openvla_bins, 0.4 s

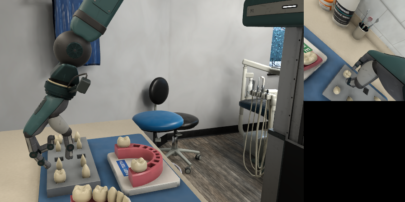R -205 124 598, 27 91 31, -90 36 -24, 18, tips 15 23 124, 15 70 125, 6 43 74. Base. Camera 1248, 1 -97 -24

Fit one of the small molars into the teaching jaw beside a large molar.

128 135 130 128 128 128 48 128 128 128 128 128 128 128 128 128 128 128 128
